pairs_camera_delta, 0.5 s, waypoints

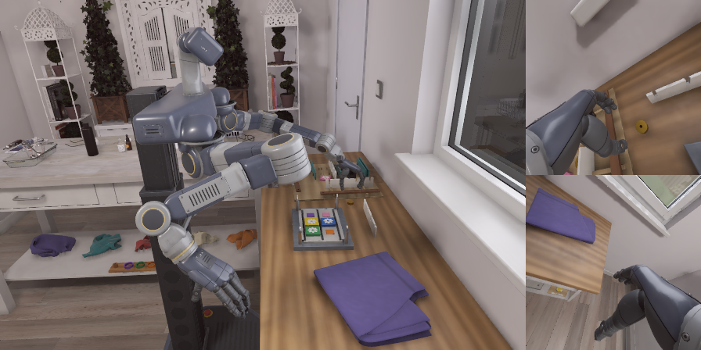R -94 276 776, 6 92 40, 96 6 -27, 96, tips 15 -12 123, 21 106 124, 4 106 125, -13 107 122, -28 104 102. L 387 51 1557, 6 92 39, -99 11 -12, 61, tips 15 -9 124, 24 -85 125, 7 -85 125, -10 -40 66, -21 -39 60. Base. Camera 755, -5 -92 -40

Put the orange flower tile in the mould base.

R: position x=+0 y=+0 z=+0 | L: position x=+33 y=-65 z=+122 rotation rx=+0.7 ry=+7.2 rz=+3.2 grip=+1 thumb thumb_x=+0 thumb_y=+1 thumb_z=+0 index index_x=+0 index_y=+0 index_z=+0 middle middle_x=+0 middle_y=+0 middle_z=+0 ring ring_x=+0 ring_y=+0 ring_z=+0 little little_x=+0 little_y=+0 little_z=+0 | base forward=+0 left=+0 turn_left=+0.0
